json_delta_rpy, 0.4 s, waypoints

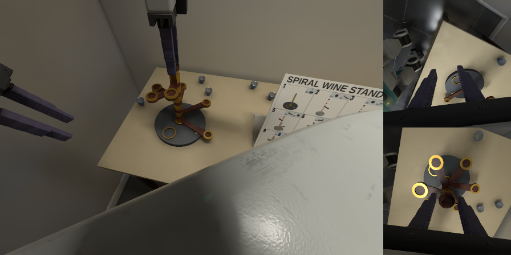R 496 -121 311, 0 0 -100, 90 -45 0, 49. L 430 194 259, -1 -29 -96, 100 -4 0, 47. Base. Head -23 57. Camera 134 -27 545, 50 -21 -84, -39 -92 0

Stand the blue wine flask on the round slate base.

{"right": {"position": {"x": -28.9, "y": -104.6, "z": 5.3}, "rotation": {"roll": -2.3, "pitch": 1.2, "yaw": -0.7}}, "left": {"position": {"x": 0.0, "y": -0.3, "z": 0.1}}}
